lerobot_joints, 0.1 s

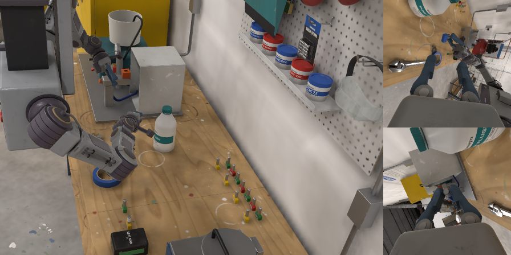R joints 49 0 88 78 -8 24 143, 387 209 185, 51 80 -32, -17 -28 -95, 10. L joints 145 53 -44 100 -60 -44 156, 317 368 274, 36 -77 -53, -11 -60 79, 41. Torso joints 681. Camera 16 -1242 1176, 32 76 -56, 94 -31 11
{"right_j1.pos": 48.5, "right_j2.pos": -0.2, "right_j3.pos": 87.6, "right_j4.pos": 77.6, "right_j5.pos": -8.0, "right_j6.pos": 24.4, "right_j7.pos": 143.5, "right_grip.pos": 13, "left_j1.pos": 145.1, "left_j2.pos": 52.8, "left_j3.pos": -43.8, "left_j4.pos": 100.0, "left_j5.pos": -59.6, "left_j6.pos": -44.4, "left_j7.pos": 156.4, "left_grip.pos": 57, "t1.pos": 681.1}

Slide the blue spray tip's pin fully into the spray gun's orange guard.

{"right_j1.pos": 41.3, "right_j2.pos": -3.3, "right_j3.pos": 93.1, "right_j4.pos": 77.1, "right_j5.pos": -10.3, "right_j6.pos": 19.7, "right_j7.pos": 153.3, "right_grip.pos": 0, "left_j1.pos": 137.4, "left_j2.pos": 66.9, "left_j3.pos": -30.3, "left_j4.pos": 94.4, "left_j5.pos": -57.2, "left_j6.pos": -49.7, "left_j7.pos": 159.3, "left_grip.pos": 53, "t1.pos": 681.2}
